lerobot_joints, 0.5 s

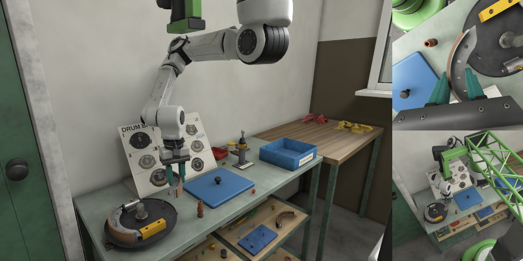R joints 4 94 -134 124 -114 52 -36, 520 184 921, -2 0 -100, 29 96 0, 33. Torso joints 558. Base. Camera -78 554 1313, 76 -59 -29, -62 -78 -3
{"j1.pos": 3.6, "j2.pos": 93.8, "j3.pos": -134.1, "j4.pos": 124.4, "j5.pos": -114.3, "j6.pos": 51.6, "j7.pos": -35.8, "grip.pos": 35, "t1.pos": 558.4, "forward.pos": 0.0, "left.pos": 0.0, "turn_left.pos": 0.0}

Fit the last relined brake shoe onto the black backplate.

{"j1.pos": -3.4, "j2.pos": 89.5, "j3.pos": -132.3, "j4.pos": 115.2, "j5.pos": -110.8, "j6.pos": 52.1, "j7.pos": -54.8, "grip.pos": 0, "t1.pos": 556.2, "forward.pos": 0.0, "left.pos": 0.1, "turn_left.pos": 0.0}
